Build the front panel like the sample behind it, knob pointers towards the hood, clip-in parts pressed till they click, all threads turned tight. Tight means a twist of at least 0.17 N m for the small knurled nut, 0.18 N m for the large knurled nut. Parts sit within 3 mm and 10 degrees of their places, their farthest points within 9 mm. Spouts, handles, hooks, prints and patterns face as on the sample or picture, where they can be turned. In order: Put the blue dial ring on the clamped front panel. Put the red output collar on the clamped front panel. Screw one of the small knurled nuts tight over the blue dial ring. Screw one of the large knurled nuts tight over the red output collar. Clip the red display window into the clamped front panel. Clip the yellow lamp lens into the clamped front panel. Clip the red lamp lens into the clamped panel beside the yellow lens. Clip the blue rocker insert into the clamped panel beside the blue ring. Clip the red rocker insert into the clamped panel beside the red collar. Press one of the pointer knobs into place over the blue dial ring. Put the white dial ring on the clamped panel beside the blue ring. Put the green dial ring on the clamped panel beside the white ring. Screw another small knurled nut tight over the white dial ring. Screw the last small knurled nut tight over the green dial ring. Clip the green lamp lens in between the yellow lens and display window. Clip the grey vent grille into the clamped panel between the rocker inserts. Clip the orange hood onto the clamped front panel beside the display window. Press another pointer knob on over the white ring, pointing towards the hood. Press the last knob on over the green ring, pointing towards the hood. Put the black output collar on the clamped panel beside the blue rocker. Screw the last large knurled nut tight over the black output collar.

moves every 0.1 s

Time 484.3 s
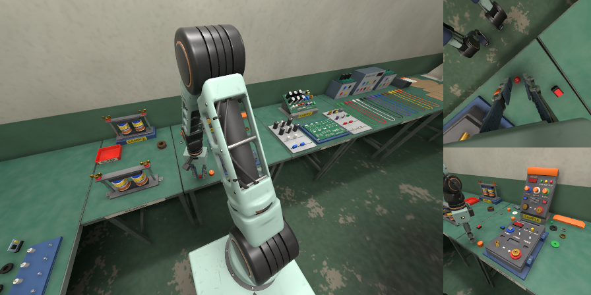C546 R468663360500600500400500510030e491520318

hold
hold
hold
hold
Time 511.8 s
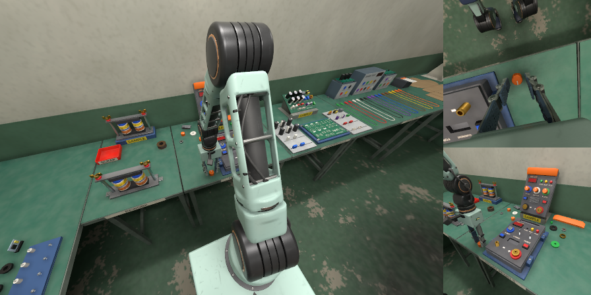C546 R483662366500600500406500466042e503519322

hold
hold
hold
hold
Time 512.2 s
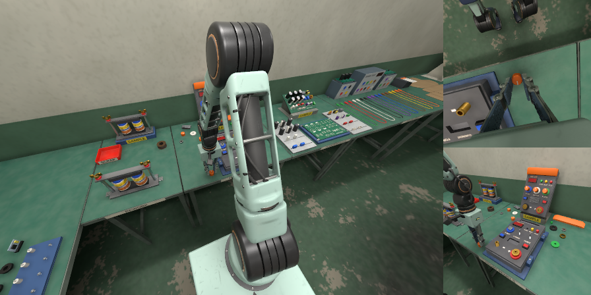C546 R483662366500600500406500466025e503519322

hold
R500499500
R500493500
R501485503
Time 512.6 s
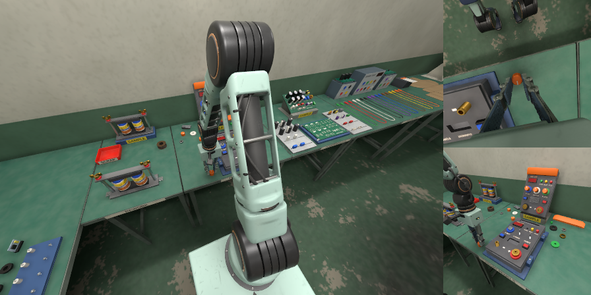C546 R483660366500600500406500466025e503519321

R504475512500499500500
R508468521500498500500
R511467530500498500500
R513469536500497500500
